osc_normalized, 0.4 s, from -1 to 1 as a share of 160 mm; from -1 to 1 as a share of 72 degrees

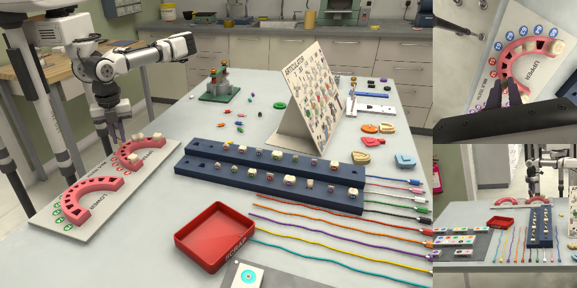R 435 -274 86, 1 1 -100, 92 38 1, 14. Base. Camera 854 -1025 531, -12 85 -52, 99 12 -5

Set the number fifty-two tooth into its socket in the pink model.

[0.002, 0.002, -0.134, 0.000, 0.000, 0.000, 1.00, 0.000, 0.000, 0.000]
